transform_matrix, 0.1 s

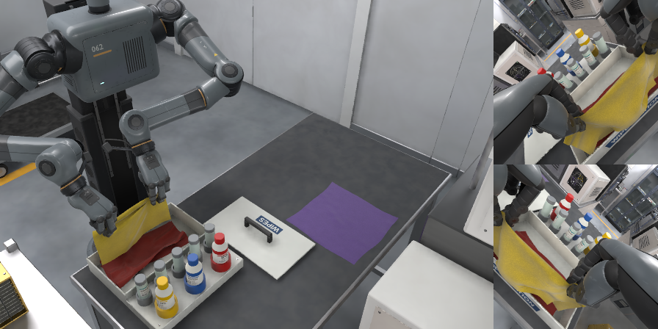R 483 -299 143, 0 0 -100, 95 30 0, 0, tips 15 35 123, 24 49 124, 6 50 124, -14 43 56. L 464 -140 137, 0 0 -100, -99 11 0, 0, tips 17 -36 125, 24 -50 125, 6 -49 125, -14 -43 56. Base. Camera 1355 -593 1039, -58 52 -63, 67 74 0
right matrix: -0.299 0.954 0.004 0.483 0.954 0.299 -0.002 -0.299 -0.003 0.003 -1.000 0.143; gripper: 0.000; thumb: 0.015 0.035 0.123; index: 0.024 0.049 0.124; middle: 0.006 0.050 0.124; ring: -0.014 0.043 0.056
left matrix: -0.111 -0.994 0.002 0.464 -0.994 0.111 -0.005 -0.140 0.005 -0.003 -1.000 0.137; gripper: 0.000; thumb: 0.017 -0.036 0.125; index: 0.024 -0.050 0.125; middle: 0.006 -0.049 0.125; ring: -0.014 -0.043 0.056
base: 0.000 0.000 0.000

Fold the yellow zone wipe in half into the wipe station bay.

right matrix: -0.299 0.954 0.006 0.486 0.954 0.299 -0.002 -0.298 -0.004 0.005 -1.000 0.130; thumb: 0.020 0.061 0.113; index: 0.023 0.037 0.119; middle: 0.006 0.039 0.117; ring: -0.013 0.042 0.057
left matrix: -0.112 -0.994 0.002 0.466 -0.994 0.112 -0.006 -0.139 0.005 -0.003 -1.000 0.123; thumb: 0.021 -0.066 0.112; index: 0.023 -0.034 0.118; middle: 0.006 -0.035 0.117; ring: -0.013 -0.042 0.056
